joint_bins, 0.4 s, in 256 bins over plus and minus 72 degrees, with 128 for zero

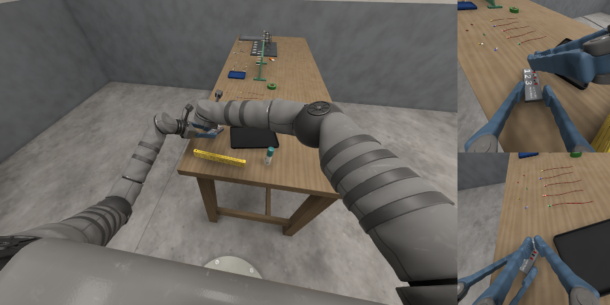R joints 88 -12 -111 59 -149 72 69, 703 161 67, 71 3 -70, 3 -100 -1, 3. L joints 25 25 -11 90 -139 77 -61, 668 197 23, 56 -61 -57, -74 -67 0, 41. Camera 96 12 572, 63 10 -77, 16 -99 0

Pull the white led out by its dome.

134 152 131 155 134 121 118 0 128 128 127 129 127 128 129 135
